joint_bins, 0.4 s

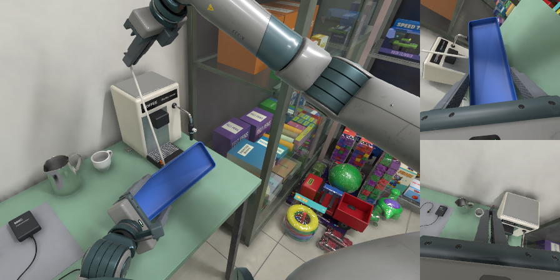R joints 86 -16 -55 68 -125 79 19, 676 337 421, 40 58 -71, 82 -57 -1, 6. L joints -19 27 2 135 -159 43 -47, 525 292 85, 91 -22 -36, -42 -51 -75, 100. Torso joints 735. Camera 62 185 648, 78 -7 -62, -6 -100 3

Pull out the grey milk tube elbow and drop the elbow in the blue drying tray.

121 140 127 166 120 136 149 0 128 119 134 128 135 132 115 178 127
